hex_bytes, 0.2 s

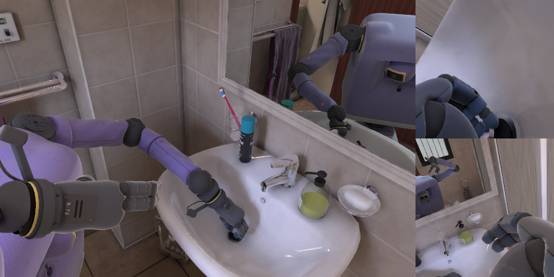R -129 330 345, 4 61 79, 99 7 -10, 83, tips 17 -11 104, 26 92 107, 7 92 107. L 89 796 647, 20 97 15, -83 9 55, 8, tips 16 -27 105, 26 -51 106, 7 -51 106. Camera 1531, 0 57 82, 100 -1 0

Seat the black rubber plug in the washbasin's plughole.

8018068038008008000008008008008008008008008008007F37FD7D6800800800FFF7ED8B783F80078483A8007B881A
